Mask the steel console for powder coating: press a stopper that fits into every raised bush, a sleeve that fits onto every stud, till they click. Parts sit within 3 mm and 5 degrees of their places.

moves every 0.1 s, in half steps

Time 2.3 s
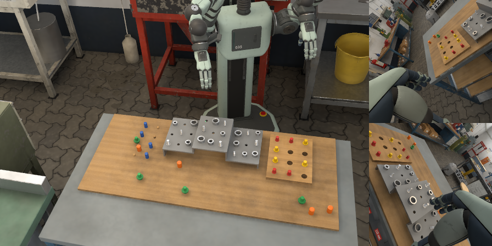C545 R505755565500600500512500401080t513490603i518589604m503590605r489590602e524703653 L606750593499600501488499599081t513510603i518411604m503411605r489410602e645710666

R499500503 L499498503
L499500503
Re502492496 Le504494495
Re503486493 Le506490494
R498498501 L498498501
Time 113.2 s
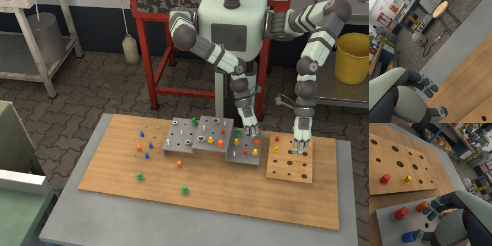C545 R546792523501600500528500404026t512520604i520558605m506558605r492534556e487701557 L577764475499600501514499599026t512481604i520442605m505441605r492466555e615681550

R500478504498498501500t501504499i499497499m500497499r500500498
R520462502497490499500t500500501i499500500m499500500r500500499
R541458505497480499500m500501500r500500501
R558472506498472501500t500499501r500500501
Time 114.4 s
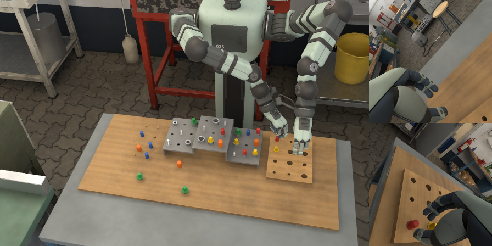C545 R573796523500600500566500425025t513521605i519558605m506558605r492534556e497712555 L577764475499600501514499599026t512481604i520442605m505441605r492466555e616681551

R501506502e502510499
hold
hold
R499514503t500503499i500499500m500499500e498522497
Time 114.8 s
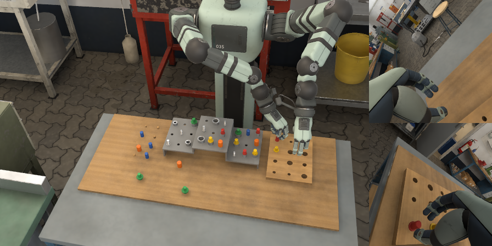C545 R573797522501600500566499425025t513521605i519558605m506558605r492534556e497713555 L577764475499600501514499599026t512481604i520442605m505441605r492466555e616681551

R499528503t500507499i500496500m500495500e499540494
R499530503t500506500e500538496
R498518501t500504500i500496500m500495500
R497508502500500500500t500503500i500496500m500495500
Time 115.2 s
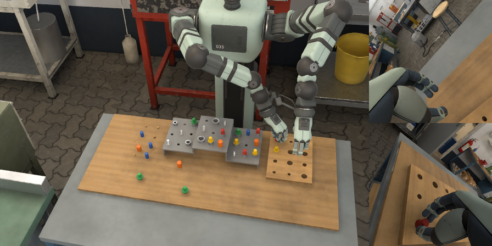C545 R573802522501600500566500425014t513527605i519554605m506554605r492534556e497719554 L577764475499600501514499599026t512481604i520442605m505441605r492466555e616681551

R498504504t500504500i500496500m500495500
Rt500504500i500495500m500495500
Rt500504500i500495500m500495500
Rt500499500i500497500m499500500
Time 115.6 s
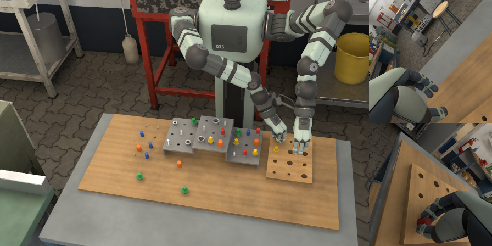C545 R573802523501600500566500425008t513529605i520550606m506549606r492534556e497720554 L577764475499600501514499599026t512481604i520442605m505441605r492466555e616681551

Rt500505498i500499499m500499499r500500499
Rt501508497i500499499m500498498r500500497
Rt501507498m500498499
R499494503t500505499m500497499
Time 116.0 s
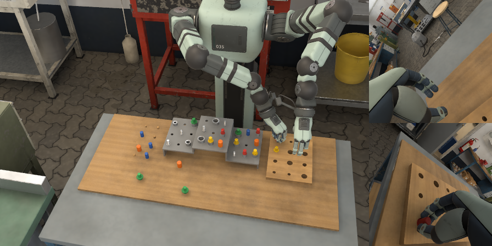C545 R573803522500600500566500425007t513530604i520550605m505549605r492534553e497720554 L577764475499600501514499599026t512481604i520442605m505441605r492466555e616681551

R499478503i499497499r500500498
R495458503
R474438507t501505499r500501498
R449426513
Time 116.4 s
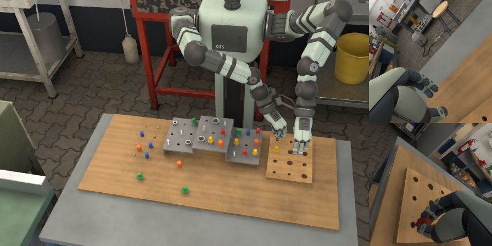C545 R572795523501600500566500425007t513530605i520550605m506549605r492534551e494714554 L577764475499600501514499599026t512481604i520442605m505441605r492466555e616681551

R427422515500498500500
R416430517t500506498r500500499e412450506
R407444521t500507498e403460511
R399458523501498502500e400468518
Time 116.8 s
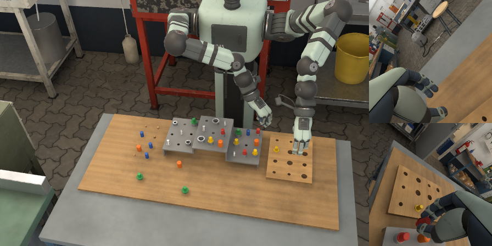C545 R555781526501600500567499426006t513530605i520550605m506548605r492535550e476703556 L577764475499600501514499599026t512481604i520442605m505441605r492466555e616681551

R394466524501496502500r500501499e396474525
R394468524e394478534
R393470525500498500500e393482544
R393474525500498500500e393492551
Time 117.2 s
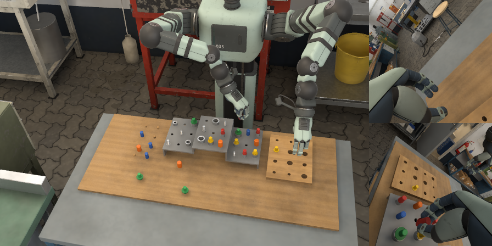C545 R533774531500600499568499427006t513530605i520550605m506549605r492536549e454698563 L577764475499600501514499599026t512481604i520442605m505441605r492466555e616681551

R393482525
R392494523501496502500
R390506524
R392512523502496499500
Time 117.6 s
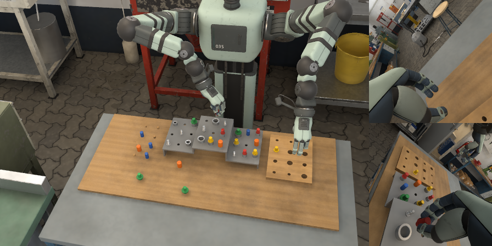C545 R510773535500600499570500429006t513530605i520550605m506549605r492536549e433699577 L577764475499600501514499599026t512481604i520442605m505441605r492466555e616681551

R391516526
R392516523500498500500e422540589
R392520523e431542593
R396524523500498500500e447546588
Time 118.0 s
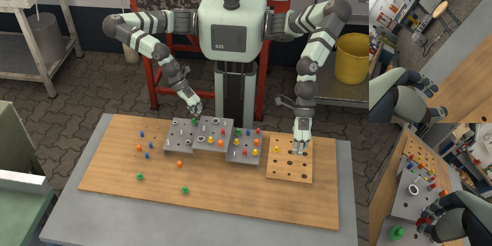C545 R488776540501600499571499430006t513530605i520550605m506549605r492536549e416707595 L577764475499600501514499599026t512481604i520442605m505441605r492466555e616681551

R405528522500496500500
R417530519
R442532513
R468530509
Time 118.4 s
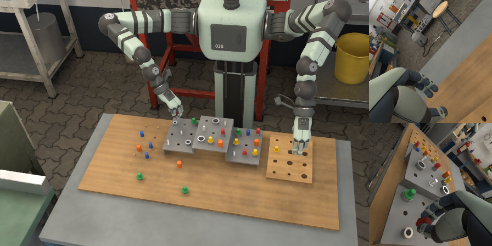C545 R470783544501600499572499431006t513530605i520550605m506549605r492536549e410714610 L577764475499600501514499599026t512481604i520442605m505441605r492466555e616681551

R488518503
R498506501
hold
hold
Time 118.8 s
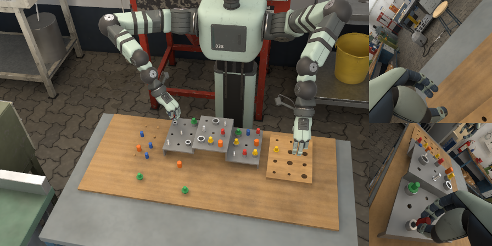C545 R469785544500600500572499431006t513530605i520550605m506549605r492536549e409715611 L577764475499600501514499599026t512481604i520442605m505441605r492466555e616681551

hold
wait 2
R504498502
hold
hold
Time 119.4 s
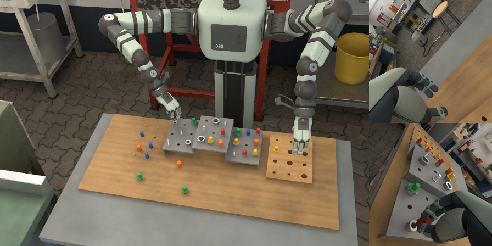C545 R469785544500600500572499431006t513530605i520550605m506549605r492536549e409715611 L577764475499600501514499599026t512481604i520442605m505441605r492466555e616681551

hold
R501506502
R501514502
R501518502501498502500
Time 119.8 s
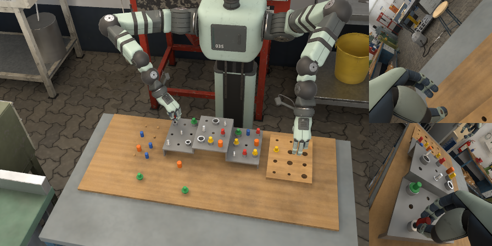C545 R469787544500600500572500431006t513530605i520550605m506549605r492536549e409716611 L577764475499600501514499599026t512481604i520442605m505441605r492466555e616681551

R501516502
R501512502
R501508502
hold
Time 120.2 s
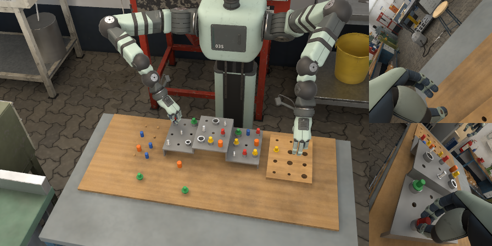C545 R469790544500600500573500431006t513530605i520550605m506549605r492536549e409716609 L577764475499600501514499599026t512481604i520442605m505441605r492466555e616681551

hold
hold
R500500504t501503499i500498499m500498499
R499502503t500499500i500499500m500499500
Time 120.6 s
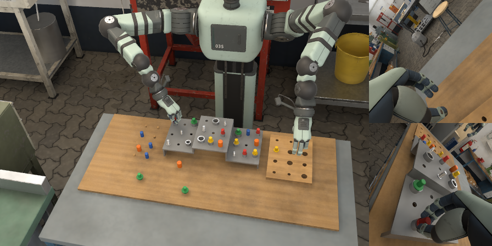C545 R469790544500600500573500431007t513530605i520550605m506549605r492536549e409716609 L577764475499600501514499599026t512481604i520442605m505441605r492466555e616681551

Ri500501500m500501500
hold
R502498503t500499500i500502500m500502500
R502494503i500502500m500502500
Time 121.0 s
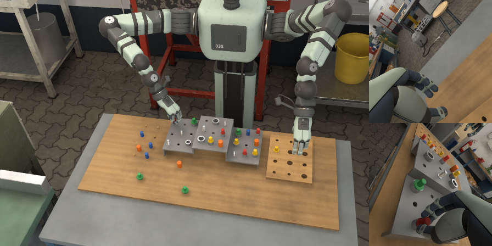C545 R469790544500600500573500431010t513528605i520552605m506550605r492536549e409717609 L577764475499600501514499599026t512481604i520442605m505441605r492466555e616681551

R501484502t500495500i500505500m500506500
R501474502t500493500i500507500m500508500r500499503
R507472496i500505500r500499504
R514478491r500499504
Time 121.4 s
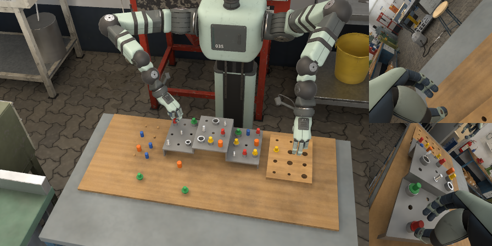C545 R470786543500600500573500431023t513522605i520558605m506558605r492535552e410715610 L577764475499600501514499599026t512481604i520442605m505441605r492466555e616681551

R518488484498500501500m500501500r500499504
R522498482
R514506489
R505510497
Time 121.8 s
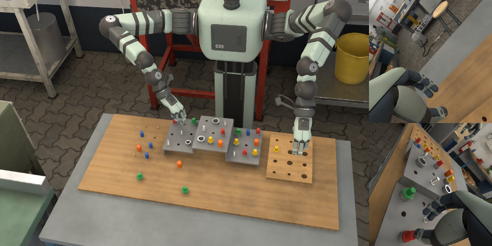C545 R473786540499600499573500431024t513521605i520558605m506558605r492534555e411713605 L577764475499600501514499599026t512481604i520442605m505441605r492466555e616681551

R501518502
R500526504
R499528506
hold
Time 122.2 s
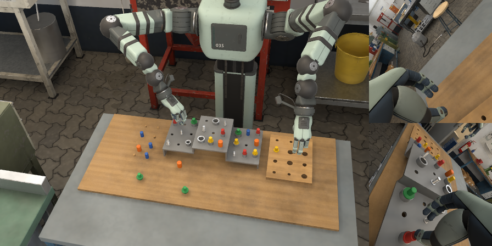C545 R474786540499600498573500431025t512520604i520558605m506558605r492534555e411714604 L577763476499600501514500599026t512481604i520442605m505441605r492466555e616681551

hold
hold
R496498505
R492476505
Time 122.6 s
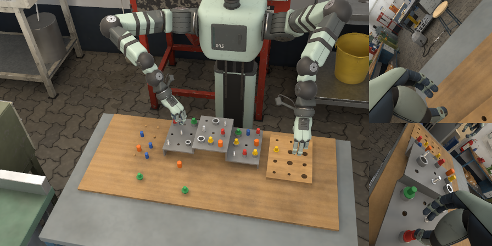C545 R473786540498600500573501431025t513521605i520558605m506558605r492534555e412713603 L577764475499600501514499599026t512481604i520442605m505441605r492466555e616681550

R469470503498504497500
R440482507498508497500
R415508508499512498500t500499500
R403526504500512500500e486532549
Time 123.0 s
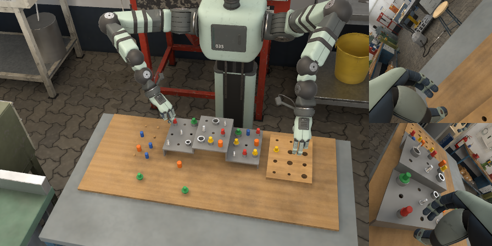C545 R460784541500600499568500427025t513521605i520558605m506558605r492534555e409714613 L577763475499600501514499599026t512481604i520442605m505441605r492466555e616681551

R397536501500512500500
R397538501500514500500
R407536502498512501500
R419536503498510501500
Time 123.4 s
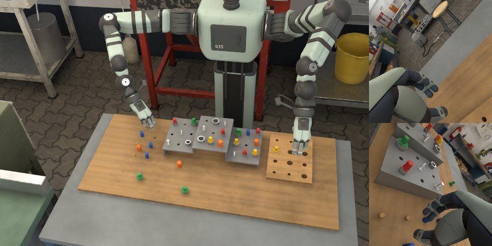C545 R439792541500600499562499421025t513520605i520558605m506558605r492534555e407720622 L576764475499600501514499599026t512481604i520442605m505441605r492466555e616681551

R446534503500508500500
R469530503
R489518502
R498506501
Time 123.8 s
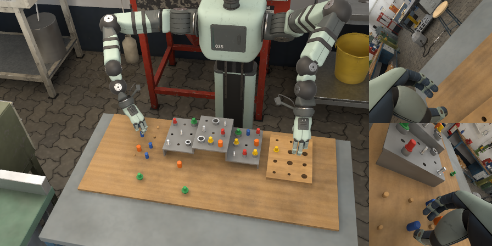C545 R433798541500600499560499420025t513520605i520558605m506558605r492534555e407722622 L577764475499600501514499599026t512481604i520442605m505441605r492466555e616681551

hold
hold
R503516501499502503500t500503500i500498500m500498500
R503532501t500506500i500495500m500495500
R501532502m500495500
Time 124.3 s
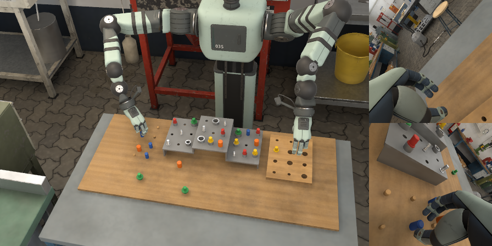C545 R433801541499600499559500419021t513522605i520556605m506557605r492534555e407722621 L577764475499600501514499599026t512481604i520442605m505441605r492466555e616681551

R501520502t500505500i500495500m500494500
R501508502t500505500i500495500m500494500
R502502503t500505500i500495500m500494500
Rt500505500i500495500m500494500
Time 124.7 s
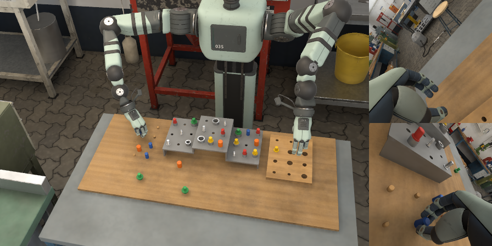C545 R433804541499600499559500419010t513528605i520551606m506550606r492534555e407723620 L577764475499600501514499599026t512481604i520442605m505441605r492466555e616681551

Rt500501500i500499500m500498500
R501500502t500506498i499497499m499498499r500500499
Rt501508497m499498498r500500497
Rt501510497i499495498m499496498
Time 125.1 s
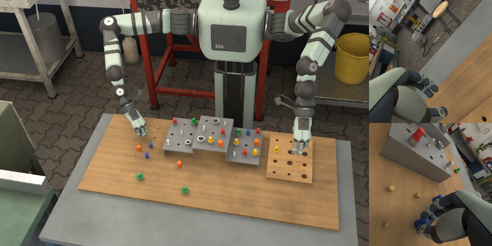C545 R433804541499600499559500419008t513529605i520550606m505548606r492534554e407723620 L577764475499600501514499599026t512481604i520442605m505441605r492466555e616681551

hold
R501496502t501508498r500500498
R501478502r500500498
R506456501
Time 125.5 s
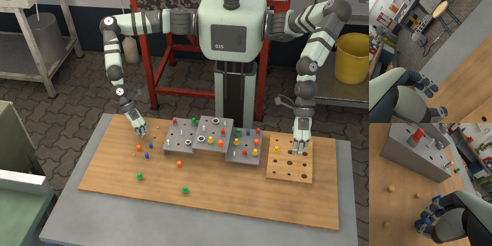C545 R433803541499600499559500419007t513529605i520549605m505548605r492534551e407723621 L577764475499600501514499599026t512481604i520442605m505441605r492466555e616681551

R523436500500502500500r500501498
R546426497500506500500
R574432494500508500500
R596446492500510500500
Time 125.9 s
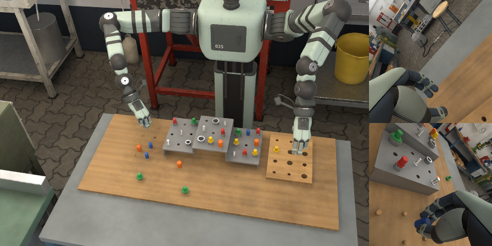C545 R441789540499600499556500417007t513529605i520549605m505548605r492535549e407719622 L577763475499600501514499599026t512481604i520442605m505441605r492466555e616681551

R608454491500512500500
R610456490500512500500e510470441
R611460492500512500500
R611468492502512499500
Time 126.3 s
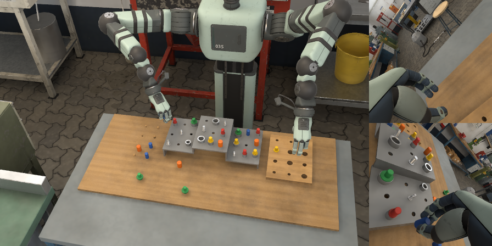C545 R464780538499600499549500413007t513529605i520549605m505548605r492535549e410713610 L577764475499600501514499599026t512481604i520442605m505441605r492466555e616681551

R612474491499512498500
R612482491499514498500
R613486493499514498500e575456389
R615486492500514500500e592456388
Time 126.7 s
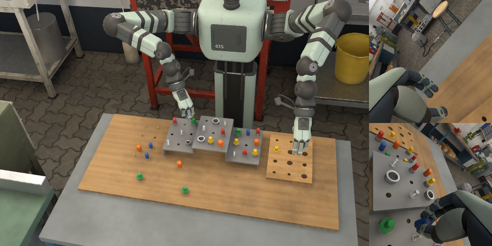C545 R487776535500600499541499409007t513529605i520549605m505548605r492535549e421702589 L577764475499600501514499599026t512481604i520442605m505441605r492466555e616681551

R617486490500514500500
R614486490500514500500
R606488492499512498500
R593494494499510498500
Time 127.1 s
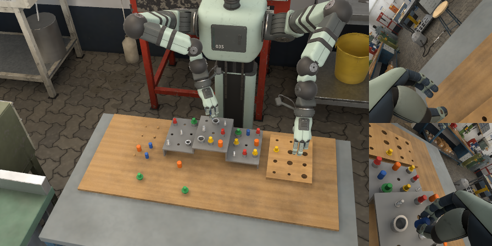C545 R511774533500600499532499405007t513529605i520549605m505548605r492535549e445693570 L577764475499600501514499599026t512481604i520442605m505441605r492466555e616681551

R566506496499508498500e579498460
R539516499e548512472
R517514501t500508498i499495499m501497499r500501499e521514484
hold
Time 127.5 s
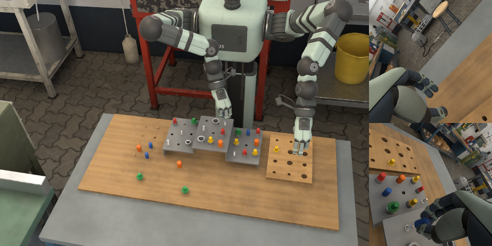C545 R521776532500600499529499404007t513529605i520550606m505548605r492535549e458693564 L577764475499600501514499599026t512481604i520442605m505441605r492466555e616681551

hold
R498498504500500500500
hold
R498504504501502497500
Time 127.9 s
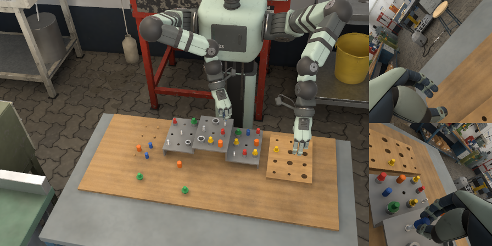C545 R521776532500600499529499404007t512529605i520549606m506548606r492536548e458693564 L577764475499600501514499599026t512481604i520442605m505441605r492466555e616681551

R493512504500502496500
R493516504
R498516504499500498500
R499518503
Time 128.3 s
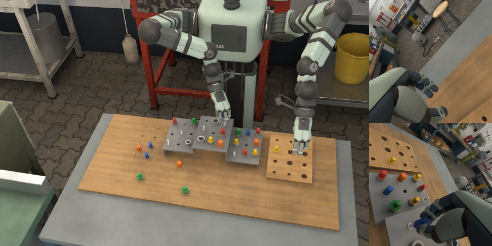C545 R521779532503600499528498404007t512529605i520549606m506548606r492536548e456695563 L577764475499600501514499599026t512481604i520442605m505441605r492466555e616681551

R499522503
R499520503
R498514504
R498506504
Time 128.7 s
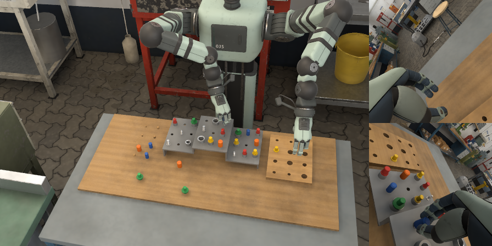C545 R521783532503600499528498404007t512529605i520549606m506548606r492536548e457698562 L577764475499600501514499599026t512481604i520442605m505441605r492466555e616681551

hold
hold
hold
hold
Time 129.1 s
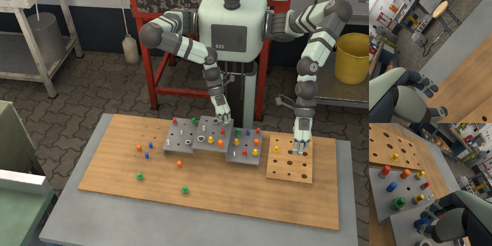C545 R521783532503600499528498404006t512529605i520549606m506548606r492536548e457698562 L577764475499600501514499599026t512481604i520442605m505441605r492466555e616681551

R496500505
hold
hold
hold
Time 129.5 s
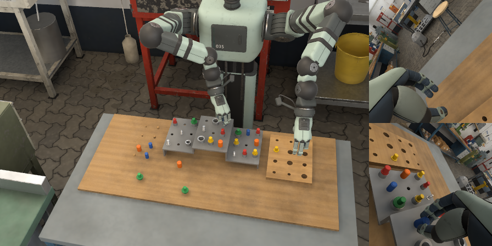C545 R521784532503600499528498404007t512530605i520550606m506548606r492536548e457698562 L577764475499600501514499599026t512481604i520442605m505441605r492466555e616681551

Rt501504499i499497499m500498499
R498500504t500499500i500499500m500499500
Ri500501500m500501500
hold
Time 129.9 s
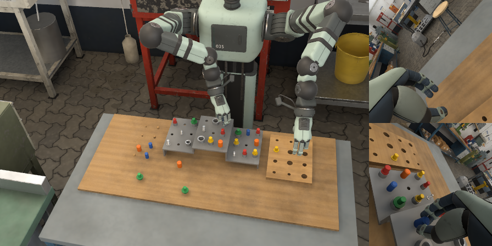C545 R520784532503600499528498404009t512528605i520551606m506549606r492536548e457698562 L577764475499600501514499599026t512481604i520442605m505441605r492466555e616681551

Rt500499500i500501500m500501500
R499496503i500501500m500501500
R499484503t500495500i499505500m500506500
R499472503t500493500i499507499m500509499r500499503
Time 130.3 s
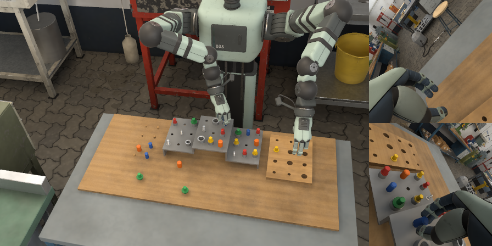C545 R520782532503600499528498404015t512526605i520555606m506553606r492536549e457698562 L577764475499600501514499599026t512481604i520442605m505441605r492466555e616681551

R502472496501500502500t500493500m499508499r500498505
R504478488502500503500i500503499r500498505
R509490480m499501500r500499504
R508498476499500503500
